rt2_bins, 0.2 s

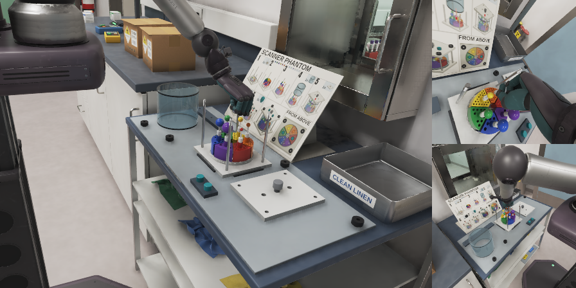R 534 44 916, 0 0 -100, 65 -76 0, 0, tips 35 65 102, 20 41 67, 5 40 65, -10 38 59, -22 38 55. Base. Camera 48 -814 1317, 39 81 -44, 91 -41 6

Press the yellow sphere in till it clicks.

0 134 142 116 128 128 134 255 128 128 128 128 128 127 128 128 128 128 128 128 128 128 128 128 128 128
